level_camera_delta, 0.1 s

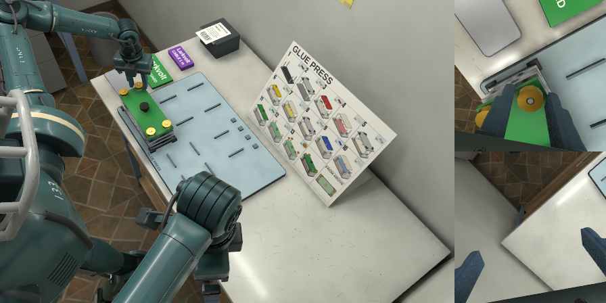R -4 617 195, 0 100 0, -7 0 100, 110. L -254 948 880, 0 100 0, 99 0 -14, 35. Base. Camera 1054, 3 84 55, 100 -4 0

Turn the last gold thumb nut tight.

R500500500 L500500500500479500500 B500500500
